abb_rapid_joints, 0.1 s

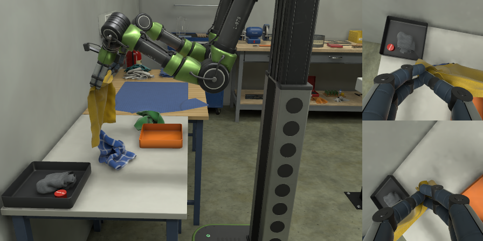R joints -14 7 113 19 -64 140, 606 -74 368, 42 0 -91, -61 -74 -28, 0, tips 0 -5 145, 12 4 146, -12 5 147. L joints -1 12 110 40 -93 97, 606 147 368, 41 0 -91, 5 -100 2, 0, tips 0 3 143, 12 -5 145, -12 -3 147. Torso joints 839. Base. Camera 300 1297 686, 0 -93 -37, -100 -1 1
T_ROB_R: MoveAbsJ [-13.8,7.0,113.1,18.8,-64.0,139.6], vmax, fine, tool0;
T_ROB_R: g_MoveTo 0.0;
T_ROB_R: Set_thumb [0.0,-5.0,144.8];
T_ROB_R: Set_index [11.5,4.0,146.4];
T_ROB_R: Set_middle [-11.5,5.1,147.0];
T_ROB_L: MoveAbsJ [-0.6,12.2,109.7,39.6,-93.1,97.5], vmax, fine, tool0;
T_ROB_L: g_MoveTo 0.0;
T_ROB_L: Set_thumb [0.0,3.3,143.5];
T_ROB_L: Set_index [11.5,-4.8,145.4];
T_ROB_L: Set_middle [-11.5,-3.1,146.5];
Set_torso [838.5];
Set_base [0.0,0.0,0.0];

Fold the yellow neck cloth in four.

T_ROB_R: MoveAbsJ [-11.2,7.5,108.6,21.7,-61.1,136.5], vmax, fine, tool0;
T_ROB_R: g_MoveTo 0.3;
T_ROB_R: Set_thumb [0.0,14.4,133.8];
T_ROB_R: Set_index [11.5,-12.4,138.2];
T_ROB_R: Set_middle [-11.5,-11.7,138.1];
T_ROB_L: MoveAbsJ [-2.5,13.6,103.9,38.7,-90.6,94.6], vmax, fine, tool0;
T_ROB_L: Set_thumb [0.0,-13.9,133.6];
T_ROB_L: Set_index [11.5,8.5,138.7];
T_ROB_L: Set_middle [-11.5,13.2,138.4];
